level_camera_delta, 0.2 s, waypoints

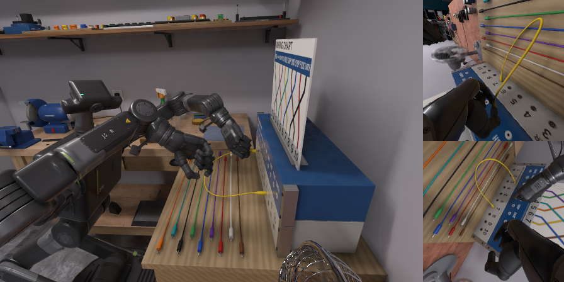R -31 318 481, 51 56 -66, 61 31 73, 12, tips 17 28 107, 18 66 108, 7 43 74, -10 40 66, -21 39 60. L 127 367 715, 82 57 7, 13 -31 94, 1, tips 17 -35 106, 18 -57 108, 6 -45 62, -10 -43 55, -22 -42 50. Base. Camera 513, -2 41 91, 100 4 0

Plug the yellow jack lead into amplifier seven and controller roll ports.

R500499500500500500500t500500500i500500500m500500500r500500500l500501499 L505502499500500500499t501492496i501507497m500500500r500501501l500500500 B500500500
